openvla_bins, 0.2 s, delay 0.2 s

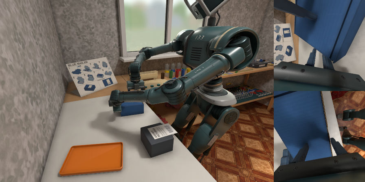R -7 48 937, 2 93 38, 98 -10 18, 74. L -133 102 902, -13 33 93, 16 94 -31, 22. Base. Camera 495, -3 -92 -40

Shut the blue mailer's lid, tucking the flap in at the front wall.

127 112 121 128 128 128 171 131 117 87 124 126 132 77 128 128 128
